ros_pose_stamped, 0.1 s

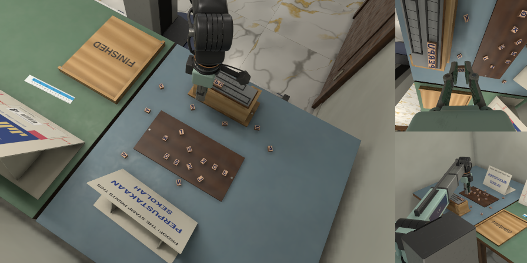R 467 -631 121, 0 -1 -100, 25 -97 0, 15. Camera 603 -978 743, -13 36 -92, 86 50 7
pose: {position: {x: 0.4665, y: -0.6312, z: 0.1215}, orientation: {x: 0.992, y: 0.126, z: -0.002, w: 0.002}}
gripper: {position: 0.0148}

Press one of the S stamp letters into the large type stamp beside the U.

pose: {position: {x: 0.5026, y: -0.5813, z: 0.1315}, orientation: {x: 0.998, y: 0.070, z: 0.001, w: 0.000}}
gripper: {position: 0.0000}
